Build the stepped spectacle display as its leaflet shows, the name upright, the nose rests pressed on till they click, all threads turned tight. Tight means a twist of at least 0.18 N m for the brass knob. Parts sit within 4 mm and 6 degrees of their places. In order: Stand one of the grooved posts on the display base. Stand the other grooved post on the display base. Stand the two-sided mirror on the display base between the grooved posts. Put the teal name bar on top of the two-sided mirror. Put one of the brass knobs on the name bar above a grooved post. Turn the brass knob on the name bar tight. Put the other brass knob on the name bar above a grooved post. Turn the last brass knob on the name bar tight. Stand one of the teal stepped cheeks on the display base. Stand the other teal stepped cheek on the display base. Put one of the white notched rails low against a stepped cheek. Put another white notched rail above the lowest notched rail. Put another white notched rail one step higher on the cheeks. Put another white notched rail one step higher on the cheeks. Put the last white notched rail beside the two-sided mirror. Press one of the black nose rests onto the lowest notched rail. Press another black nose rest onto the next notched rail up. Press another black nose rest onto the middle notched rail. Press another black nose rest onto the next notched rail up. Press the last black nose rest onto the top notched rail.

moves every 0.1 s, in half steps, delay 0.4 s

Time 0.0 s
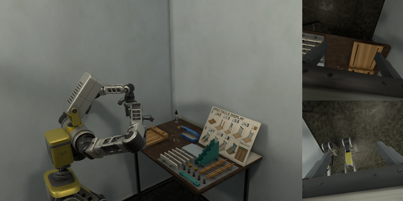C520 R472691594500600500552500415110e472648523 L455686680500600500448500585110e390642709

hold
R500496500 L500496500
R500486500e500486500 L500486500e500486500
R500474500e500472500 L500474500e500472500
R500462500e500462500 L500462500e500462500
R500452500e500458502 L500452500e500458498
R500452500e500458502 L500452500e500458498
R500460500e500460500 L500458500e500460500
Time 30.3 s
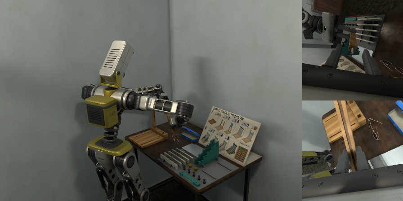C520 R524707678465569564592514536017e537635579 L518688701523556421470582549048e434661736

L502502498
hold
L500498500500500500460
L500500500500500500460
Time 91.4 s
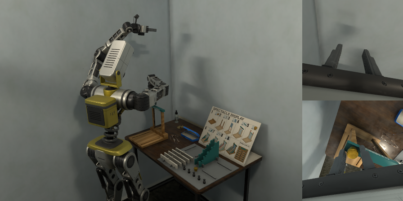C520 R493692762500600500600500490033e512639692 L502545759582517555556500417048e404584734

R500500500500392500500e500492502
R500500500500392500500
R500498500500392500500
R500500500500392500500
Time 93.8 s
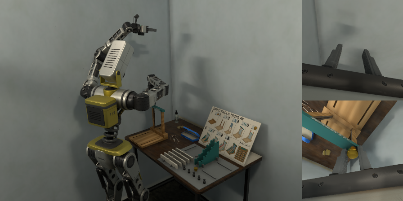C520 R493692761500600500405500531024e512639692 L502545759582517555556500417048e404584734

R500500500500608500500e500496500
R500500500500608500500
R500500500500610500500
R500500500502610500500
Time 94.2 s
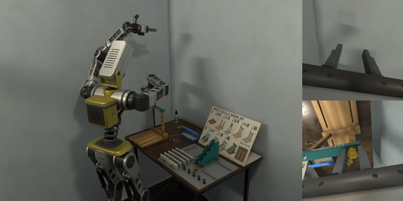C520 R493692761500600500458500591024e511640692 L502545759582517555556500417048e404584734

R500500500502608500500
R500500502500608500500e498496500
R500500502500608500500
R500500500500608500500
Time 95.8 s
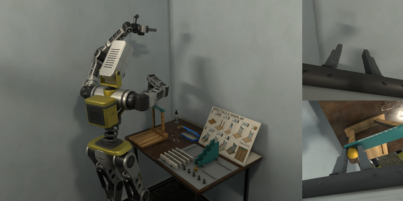C520 R493693762500600500524500403024e511641692 L502545759582517555556500417048e404584734

R500500500500592500500
R500500500500548500500
R500500500500514500500
hold
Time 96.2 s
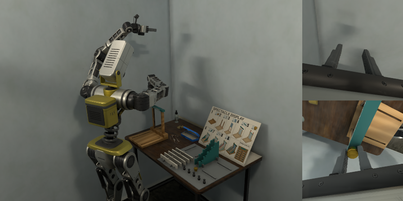C520 R493693762500600500445500417024e511641692 L502545759582517555556500417048e404583734

hold
R500500500500498500510
R500500500500500500509
hold
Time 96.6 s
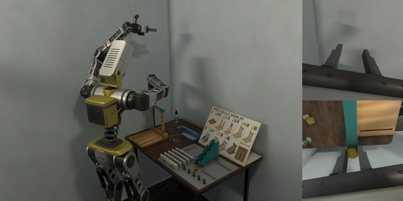C520 R493693762500600500428500431024e511642692 L502545759582517555556500417048e404583734

hold
R500500500500482500500
R500500500500440500500e502492500
R500500500500406500500
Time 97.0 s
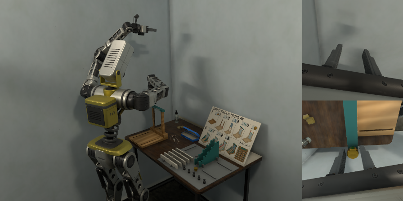C520 R493693762500600500428500431033e511642692 L502545759582517555556500417048e404583734

R500500500500394500500
R500500500500392500500
R500500500500392500500
R500500500500392500500e500494502
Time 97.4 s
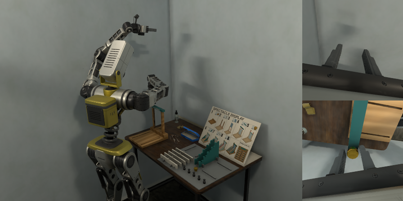C520 R493693762500600500471500404033e511641692 L502545759582517555556500417048e404584734

R500500500500392500500
R500500500500392500500
R500500500500392500500
R500500500500392500500e502494498
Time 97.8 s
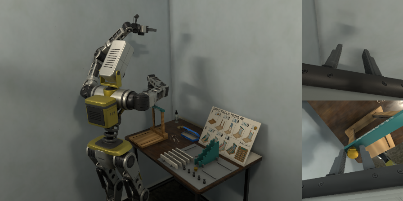C520 R493693762500600500542500409033e511641692 L502545759582517555556500417048e404584734

R500502500500392498500
R500500500500394498500
R500500500500394500500
R500500500500392500500
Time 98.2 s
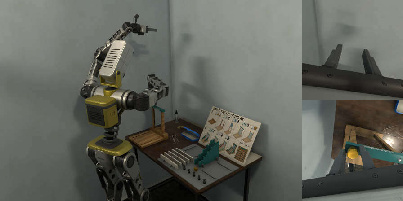C520 R493693762500600500595500470033e512640692 L502545759582517555556500417048e404584734

R500500500500392500500e500490502
R500500500500392500500
R500498500500392498500
R500500500500392498500
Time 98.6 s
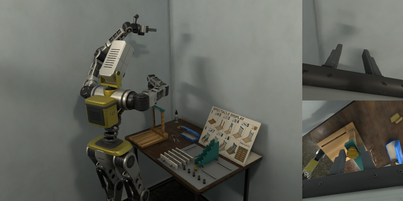C520 R493693762500600500587500549033e512640692 L502545759582517555556500417048e404584734

R500500500500392500500
R500500500500392500500
R500500500500392500500e502494498
R500500500500410500500
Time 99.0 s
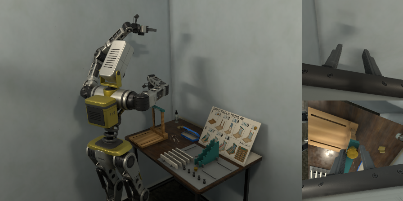C520 R493693762500600500522500597033e512639692 L502545759582517555556500417048e404584734

R502500500500452500500
hold
R500500500
R500500500500500500467
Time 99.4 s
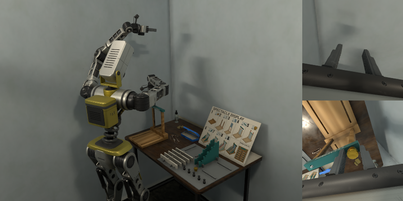C520 R493693762500600500448500585033e512639692 L502545759582517555556500417048e404584734

hold
R500500500
hold
R500500500500518500500
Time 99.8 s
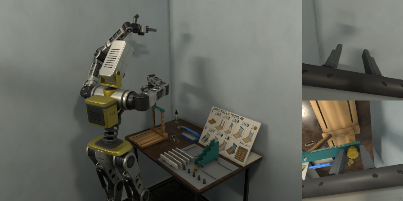C520 R493693762500600500443500582025e512639692 L502545759582517555556500417048e404584734

R500500500500560500500
R500500500500596500500
R500500500500608500500
R500500500500608500500e500498500
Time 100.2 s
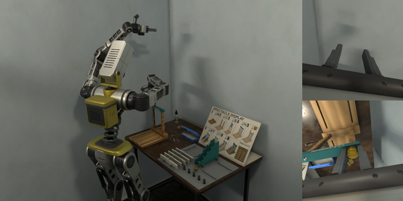C520 R493693762500600500447500585024e512639692 L502545759582517555556500417048e404584734

R500500500500608500500
R500500500500608500500
R500500500500608500500e500498500
R500500500500610500500
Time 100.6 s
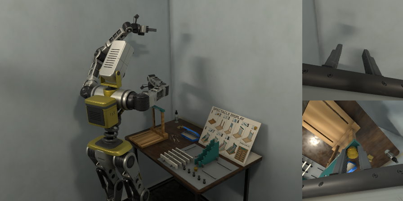C520 R493693761500600500522500598024e512640692 L502545759582517555556500417048e404583734

R500500502500610500500
R500500502500608500500
R500500500500608500500e500500500
R500500500502608500500
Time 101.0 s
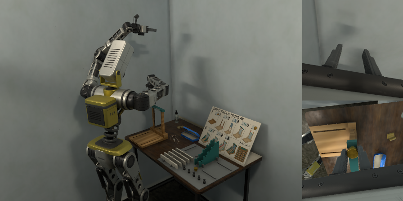C520 R493693761500600500587500550024e512640692 L502545759582517555556500417048e404584734

R500500500502608500500
R500500500500610500500e500500498
R500500500500610502500
R500502500500608500500
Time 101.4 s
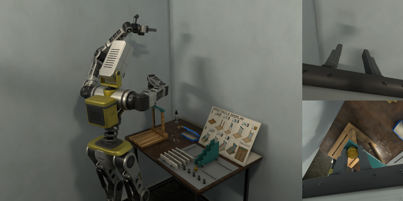C520 R493693762500600500595500469024e511640692 L502545759582517555556500417048e404584734

R500502500500608500500e500500500
R500502500502600500500
R500500500502578500500
R500500500502560500500
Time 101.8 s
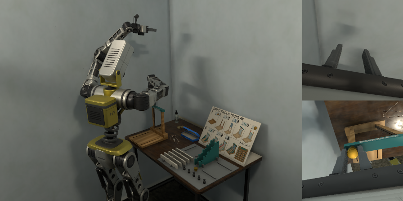C520 R493693762500600499541499409024e511641692 L502545759582517555556500417048e404583734

R502500500502554500500
R502500500500554502500
R502500500500556500500
R500500500500556500500
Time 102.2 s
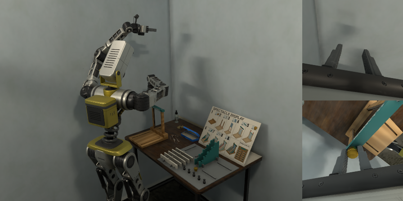C520 R493693762500600500481500402025e511641692 L502545759582517555556500417048e404584734

R498500500500554500500e500494500
R500500500500546500500
R500500500500526500500
hold
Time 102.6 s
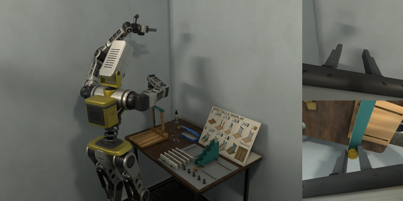C520 R493693761500600500444500417025e511642692 L503545759582517555556500417048e404584734

hold
R500500500500502500513
hold
hold
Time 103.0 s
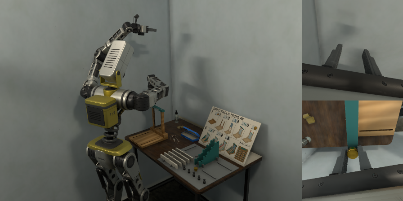C520 R493693761500600500429500430024e511641692 L502545759582517555556500417048e404584734

hold
R500500500500484500500
R500500500500444500500
R500502500500410500500
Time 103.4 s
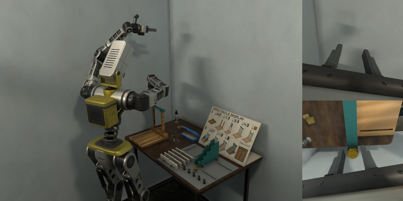C520 R493693761500600500428500430037e512641692 L502545759582517555556500417048e404584734

R500500500500398500500
R500500500500396500500
R500500500500396500500e500492502
R500500500500396500500
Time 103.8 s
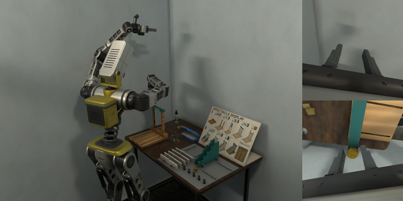C520 R493693761500600500460500408037e512642692 L502545759582517555556500417048e404584734

R502498500500396500500
R500500500500396500500
R500500500500396498500
R500500500500412498500e498496502
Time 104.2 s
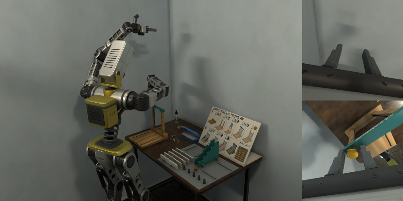C520 R493693761500600500538500407037e512641692 L502545759582517555556500417048e404584734

R498500500500454500500
R500500500500488500500
hold
hold
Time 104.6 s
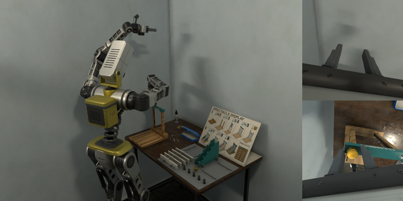C520 R493693761500600500592500461037e512641692 L502545759582517555556500417048e404583734

R500480500500500500500
R502456498500496500500
R509444481500486500500
R518448459500476500500
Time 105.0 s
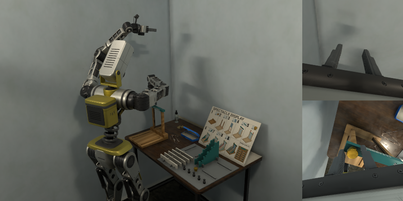C520 R493692761500600500593500463037e512640692 L502545759582517555556500417048e404583734

R528476434500470500500e575490451
R539510416498468500500e587508439
R543532407498468500500e584518429
R541538407498470500500e574524425
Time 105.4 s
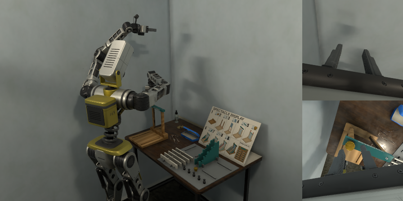C520 R495682757500600501596500473037e517636689 L502545759582517555556500417048e404583734

R539538408498470500500e565524422
R539540410498470502500
R541540409498470502500
R541538409498470500500
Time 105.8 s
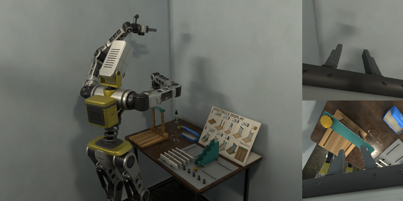C520 R505688735501600501600499499037e536639673 L502545759582517555556500417048e404584734

R539538410498472500500
R541540409498472500500
R541540409500470500500
R541538409500470500500
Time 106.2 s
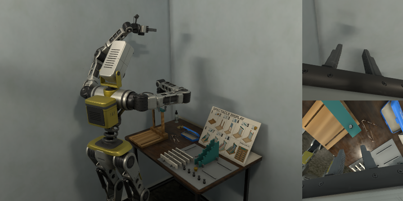C520 R512695717500600500598500520037e547644654 L503545759582517555556500417048e404584734

R539536412498472500500e510494401
R539536412498472500500
R541538411500470500500
R541538409500470500500
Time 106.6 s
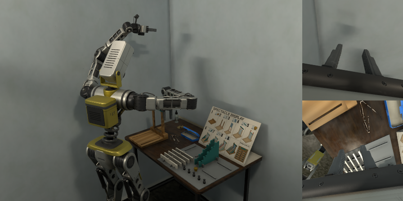C520 R521704697500600501591500541037e552647632 L503545759582517555556500417048e404584734

R539536410498472500500
R539536412500472498500
R541538411500470498500
R541538409498470500500
